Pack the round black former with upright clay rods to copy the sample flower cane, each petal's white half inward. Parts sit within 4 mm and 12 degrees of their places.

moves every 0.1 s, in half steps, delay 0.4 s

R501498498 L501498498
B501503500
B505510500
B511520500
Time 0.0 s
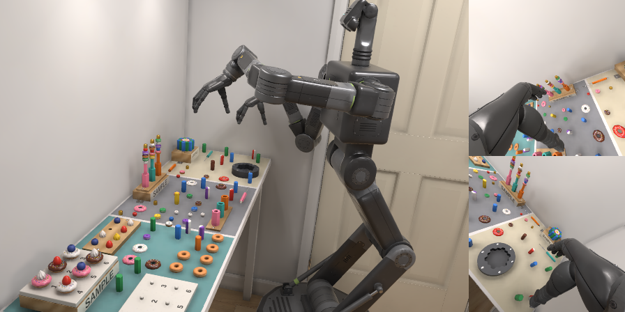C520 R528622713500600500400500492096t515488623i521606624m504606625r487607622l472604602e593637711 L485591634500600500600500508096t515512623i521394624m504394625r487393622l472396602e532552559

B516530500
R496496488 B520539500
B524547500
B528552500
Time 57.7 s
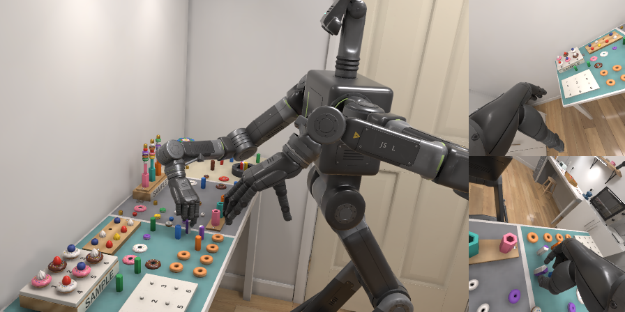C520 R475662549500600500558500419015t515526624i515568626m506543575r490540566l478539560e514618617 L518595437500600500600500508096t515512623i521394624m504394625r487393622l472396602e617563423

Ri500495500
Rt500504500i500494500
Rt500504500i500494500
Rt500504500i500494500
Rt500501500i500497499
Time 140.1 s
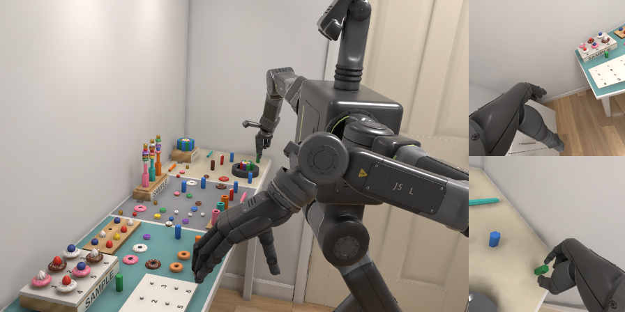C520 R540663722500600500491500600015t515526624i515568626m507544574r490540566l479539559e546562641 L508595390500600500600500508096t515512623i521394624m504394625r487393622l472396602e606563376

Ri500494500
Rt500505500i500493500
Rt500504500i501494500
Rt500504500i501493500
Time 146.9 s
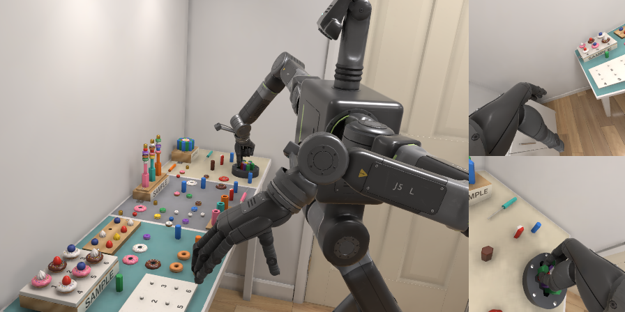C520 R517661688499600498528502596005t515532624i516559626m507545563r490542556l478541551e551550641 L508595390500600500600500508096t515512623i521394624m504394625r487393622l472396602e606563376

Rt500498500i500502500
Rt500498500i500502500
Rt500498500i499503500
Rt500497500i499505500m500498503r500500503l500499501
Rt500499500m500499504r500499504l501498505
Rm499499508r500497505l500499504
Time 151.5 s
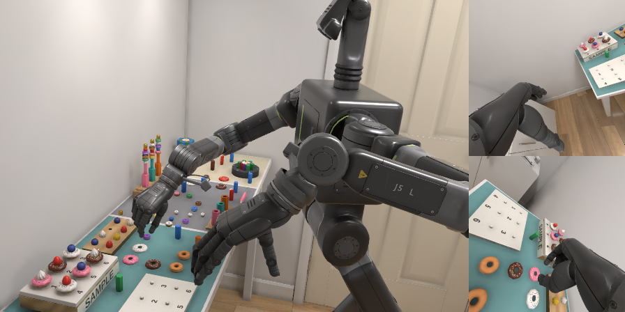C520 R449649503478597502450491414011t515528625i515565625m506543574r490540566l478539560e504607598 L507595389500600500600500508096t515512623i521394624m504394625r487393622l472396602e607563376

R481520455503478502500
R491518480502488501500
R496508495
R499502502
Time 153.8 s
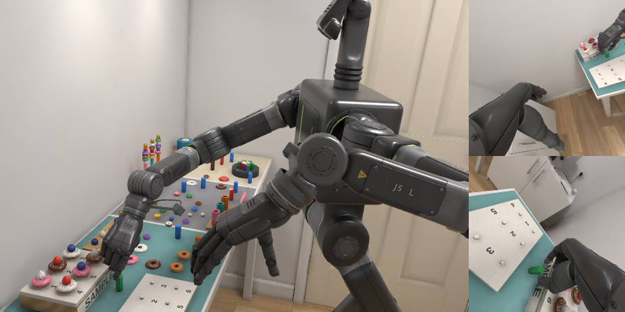C520 R440660473474597502491500400015t515526625i515568625m506543574r490540566l478539560e490603563 L507595389500600500600500508096t515512623i521394624m504394625r487393622l472396602e606563376

hold
Rt500505500i500498500
Rt500507500i500495500
hold
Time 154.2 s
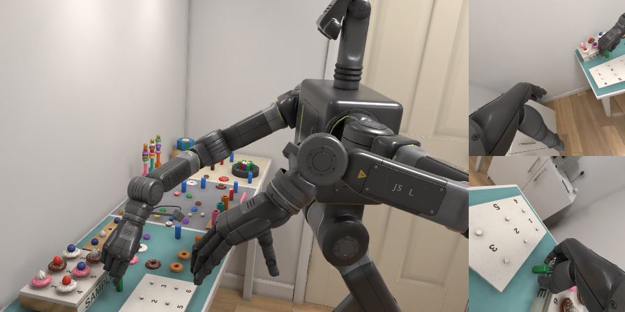C520 R439663473474597502491500400015t515526625i515568625m506543574r490540566l478539560e491604562 L507595389500600500600500508096t515512623i521394624m504394625r487393622l472396602e606563376

Rt500506500i500495500
Rt500505500i500495500
Rt500505500i500495500
Rt501504499i501497499
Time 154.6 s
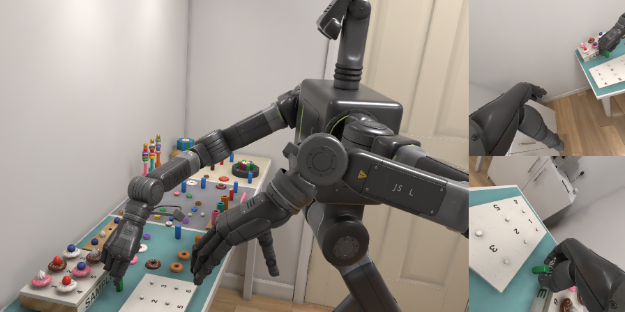C520 R440663473474597502491500400010t515530625i515566625m506543574r490540566l478539560e491604562 L507595389500600500600500508096t515512623i521394624m504394625r487393622l472396602e606563376

Rt501508497i501493497m500500497r500500497l501501498
Rt501509496i501492497
R499496502t500510497i501490498m500500497r500500497l501500497
R499492502t501510497m500500497r500500497l501500497
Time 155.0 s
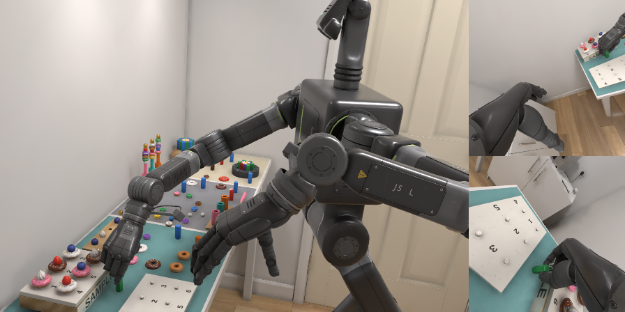C520 R440663473474597502491500400004t515534625i515562626m506543574r490540566l478539560e491604562 L507595389500600500600500508096t515512623i521394624m504394625r487393622l472396602e606563376

R499488502i502490497m500500497r500500497
R501484503m500500497r500500497l500500498
R502476501m500500497r500500497l500500498
R499468502
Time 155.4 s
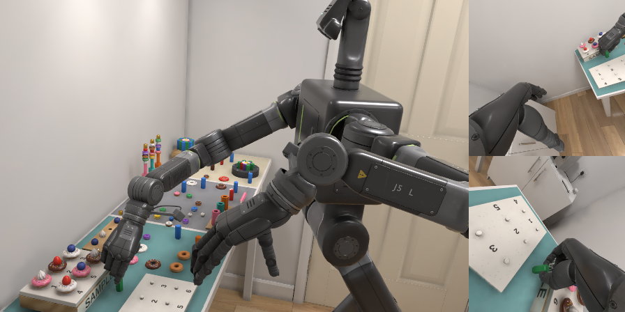C520 R439662473474597502491500400002t515535624i515562626m507544571r490540563l479539557e490604563 L507595389500600500600500508096t515512623i521394624m504394625r487393622l472396602e606563376

R500456504m500500497r500501497l500501498
R504444512498502499500e487474520
R512436531499508497500m500500497l500501498
R519436554498516496500
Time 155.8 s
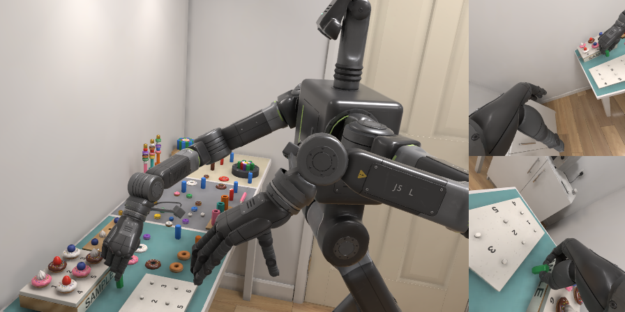C520 R440660473474597502491500400002t515535624i516561625m507544568r490540560l479539554e490603563 L507595389500600500600500508096t515512623i521394624m504394625r487393622l472396602e606563376

R529454583496526495500m500501498r499501499l500501499
R538474606494532494500
R546490620494536494500
R549496626495538492500i501491497r500502499
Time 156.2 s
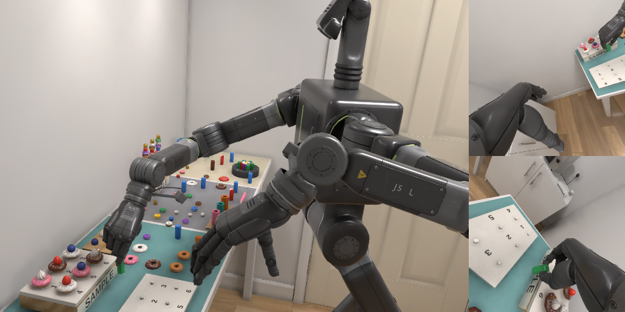C520 R441647477475597503487500401002t515535624i516561625m507544564r490541557l479541552e488598572 L507595389500600500600500508096t515512623i521394624m504394625r487393622l472396602e606562376

R549500631495540492500
R547502630497540493500
R547502630497540493500
R547500630497540493500e581470597
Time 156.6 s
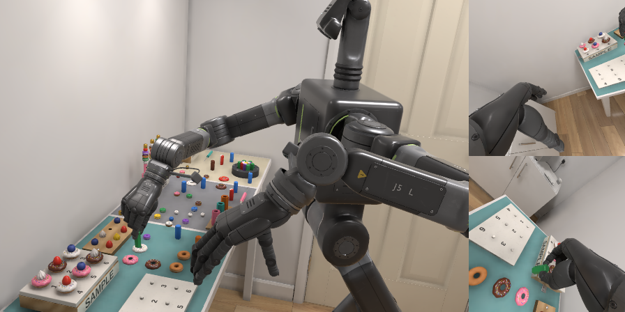C520 R450642499479598504464496407003t515535624i516561625m507545563r490542556l478541551e498599596 L507595390500600500600500508096t515512623i521394624m504394625r487393622l472396602e606562376

R547500630500540493500e584456592
R547502630500540493500
R547502630499540494500
R545502629499540494500
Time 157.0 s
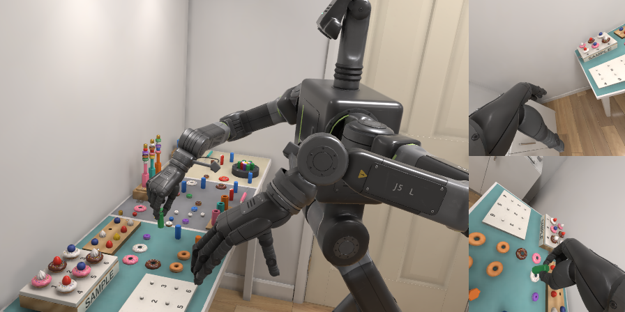C520 R459642523484599506442495419003t515535624i516561625m507545563r490543556l478541551e510598613 L507595390500600500600500508096t515512623i521394624m504394625r487393622l472396602e607562376

R545500629500540496500
R546500627501540494500
R546500627503540495500
R545500629502540497500
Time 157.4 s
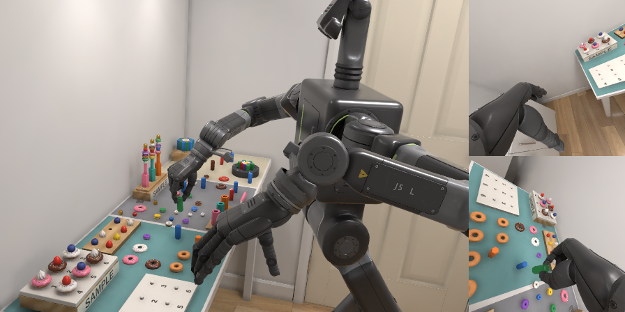C520 R469642551490599508420497439003t515535624i516561625m507545563r490543556l478541551e529588631 L507595390500600500600500508096t515512623i521394624m504394625r487393622l472396602e607562376

R545500629502540497500
R545500629503540495500e561404496
R545500629503540495500
R545500629505542496500
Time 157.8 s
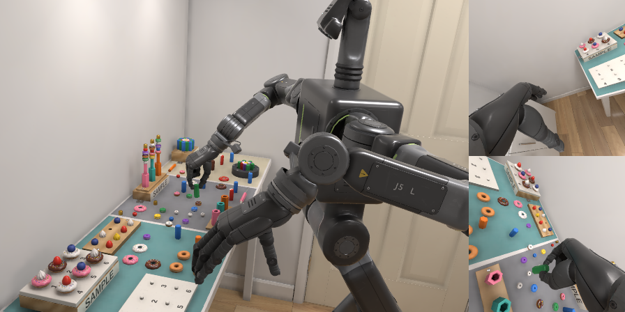C520 R480642578496599511406500465003t515535624i516561625m507545563r490543556l478541551e548567641 L508595390500600500600500508096t515512623i521394624m504394625r487393622l472396602e607562376

R547500630507542497500
R545500629507540497500
R545500629507540497500
R545500629507540497500
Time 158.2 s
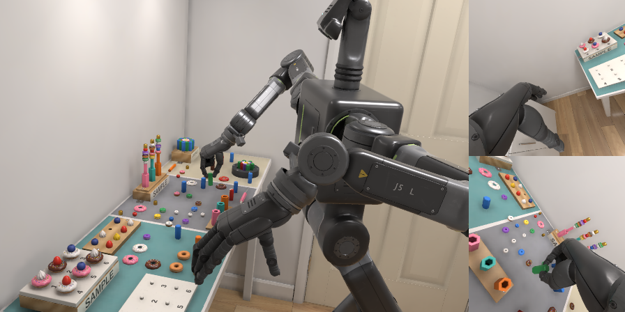C520 R490642605502599512400503493003t515535624i516561625m507545563r490543556l478541551e561546641 L508595390500600500600500508096t515512623i521394624m504394625r487393622l472396602e606563376

R545500629508540498500
R546500627508540498500
R546500624508538498500
R544502623508538498500
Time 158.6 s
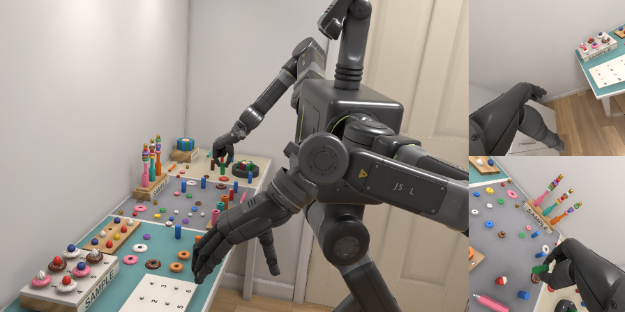C520 R500642632508599515403504523003t515535624i516561625m507545563r490543556l478541551e569536637 L508595390500600500600500508096t515512623i521394624m504394625r487393622l472396602e606563376

R537510607508532498500
R531522587507526500500
R520524559507518500500
R511520535504512500500
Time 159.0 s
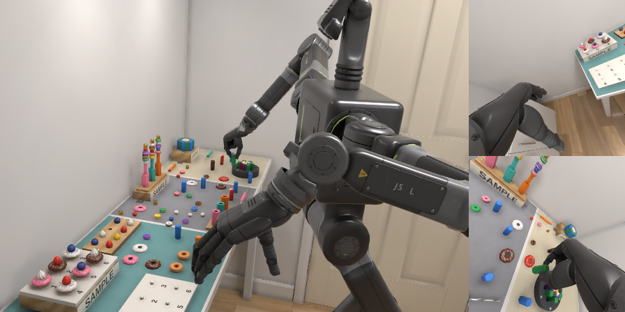C520 R511643659513598517414503550003t515535624i516561625m507545563r490543556l478541551e573533636 L508595390500600500600500508096t515512623i521394624m504394625r487393622l472396602e606563376

R505510515503506499500
R501502503
Rt502509497
hold
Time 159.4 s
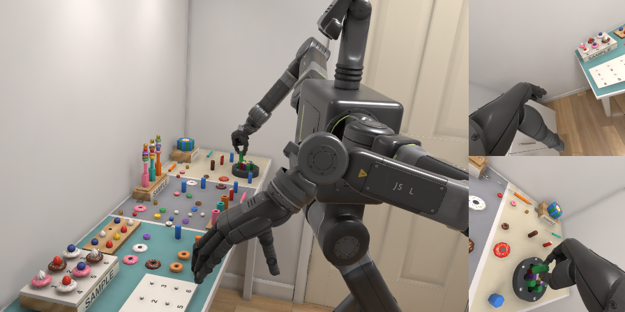C520 R518646678517597518425501566003t515535624i516561625m507545563r490543556l478541551e572536637 L508595390500600500600500508096t515512623i521394624m504394625r487393622l472396602e606563376

hold
hold
R497498498
R495498497
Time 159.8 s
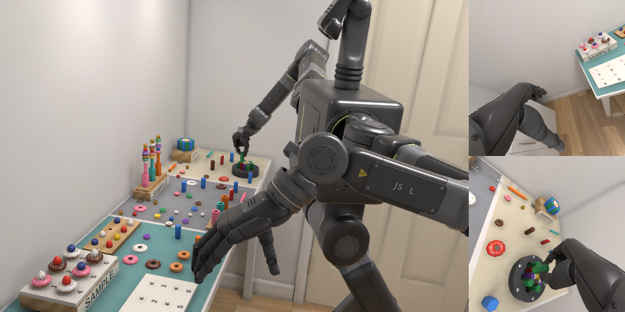C520 R519648680518597519427500568003t515535624i516561625m507545563r490543556l478541551e571538638 L508595390500600500600500508096t515512623i521394624m504394625r487393622l472396602e606563376

hold
hold
hold
R499504497501500503500
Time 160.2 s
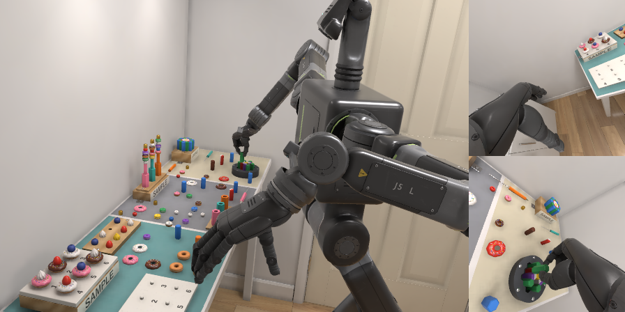C520 R519648680518597519427500568003t516535624i516561625m507545563r490543556l478541551e571538638 L508595390500600500600500508096t515512623i521394624m504394625r487393622l472396602e606563376

R501508498500500504500
R501512498
R498514499
R498518499
R500518500
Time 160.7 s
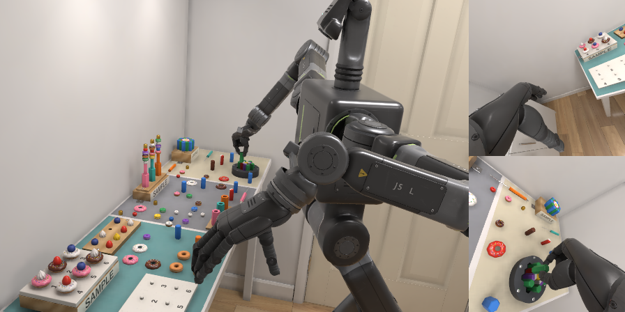C520 R519648680517597519427499568003t516535624i516561625m507545563r490543556l478541551e571538638 L508595390500600500600500508096t515512623i521394624m504394625r487393622l472396602e606563376

R502516501
R500516500
R498518499
R498518499
